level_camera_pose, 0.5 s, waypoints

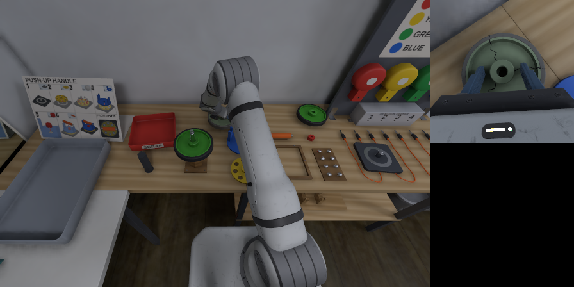R 38 698 760, 30 80 52, 86 0 -50, 66. Base. Camera 742, 0 78 63, 100 0 0
R510674440530580552586500450066 B500500500

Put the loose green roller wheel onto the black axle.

R512665440530580552586500449066
